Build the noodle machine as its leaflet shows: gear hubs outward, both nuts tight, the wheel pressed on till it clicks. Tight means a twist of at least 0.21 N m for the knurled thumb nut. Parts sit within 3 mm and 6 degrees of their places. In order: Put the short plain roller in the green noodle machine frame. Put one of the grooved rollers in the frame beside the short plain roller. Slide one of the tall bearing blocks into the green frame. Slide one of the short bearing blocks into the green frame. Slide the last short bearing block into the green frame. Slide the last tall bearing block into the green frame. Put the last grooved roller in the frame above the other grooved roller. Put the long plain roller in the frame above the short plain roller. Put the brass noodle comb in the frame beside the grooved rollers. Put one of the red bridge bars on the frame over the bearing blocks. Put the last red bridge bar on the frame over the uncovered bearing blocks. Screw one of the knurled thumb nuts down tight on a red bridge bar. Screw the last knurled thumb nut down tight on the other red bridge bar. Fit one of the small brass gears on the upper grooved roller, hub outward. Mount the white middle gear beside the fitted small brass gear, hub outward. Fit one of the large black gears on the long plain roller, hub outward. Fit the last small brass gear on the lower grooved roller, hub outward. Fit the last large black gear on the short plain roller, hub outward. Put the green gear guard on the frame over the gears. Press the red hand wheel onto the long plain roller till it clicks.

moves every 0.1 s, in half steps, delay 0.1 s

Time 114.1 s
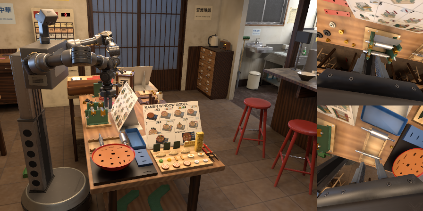C522 R424666639501600499578499438030e400572589 L401666748468594490530500405030e393577804

B500500505
B500500518
B500500536
R500498506 B500500552
L498500510 B500500562
R499498507 B500500566
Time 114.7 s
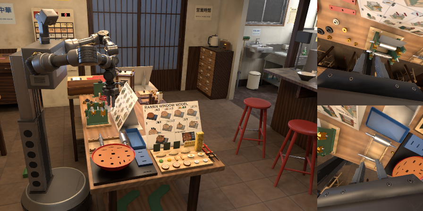C522 R428667650501600500584499445030e409572599 L396666756469594487539500408030e383577812

R499500503 B500500563
R499500498 B500500552
B500500535
L502500495 B500500516
R501500493 L504500494
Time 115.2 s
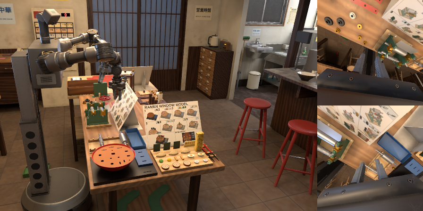C522 R433666678501600499593499463030e425572623 L380666776473594481557499418030e356577827

hold
R500500496
hold
hold
hold
